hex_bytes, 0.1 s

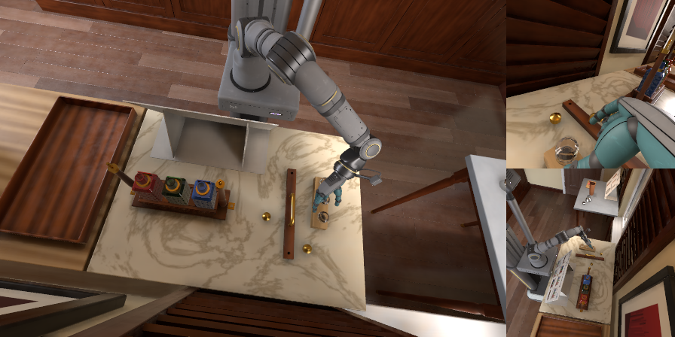R 282 700 175, 15 85 -51, -96 0 -29, 44, tips 13 1 105, 12 77 105, 5 37 63. Base. Camera 802, 7 92 39, 100 -8 0

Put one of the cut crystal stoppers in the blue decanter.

7FB7FE80580080080075B800800800800800800800800800800800800
